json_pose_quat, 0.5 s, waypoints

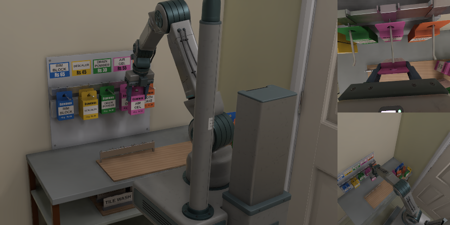R 616 -64 242, 26 -2 -97, -9 -100 -1, 63. Base. Camera -882 835 818, 76 -54 -34, -57 -82 3
{"arm": {"position": [0.616, -0.064, 0.242], "rotation": [0.003, 0.990, -0.044, 0.131], "gripper": 0.063}, "base": [0.000, 0.000, 0.000]}

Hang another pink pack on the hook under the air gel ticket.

{"arm": {"position": [0.642, -0.067, 0.231], "rotation": [0.003, 0.990, -0.043, 0.131], "gripper": 0.061}, "base": [0.000, 0.000, -0.001]}
